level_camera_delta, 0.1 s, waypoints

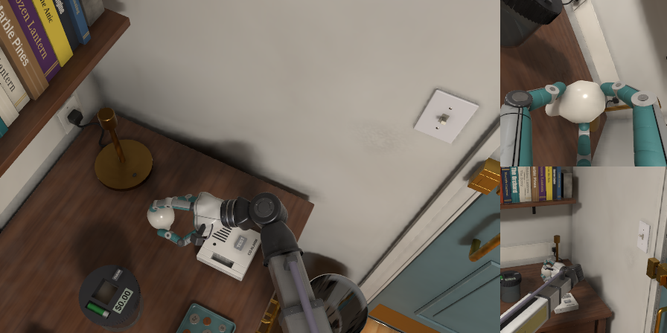R -151 1027 447, -94 33 10, -7 -48 88, 57, tips 0 -37 146, 30 18 145, -32 20 146. Camera 1161, 4 87 49, 100 -4 0

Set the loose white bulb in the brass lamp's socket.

R500475500501500498486t500524491i473484487m531480484
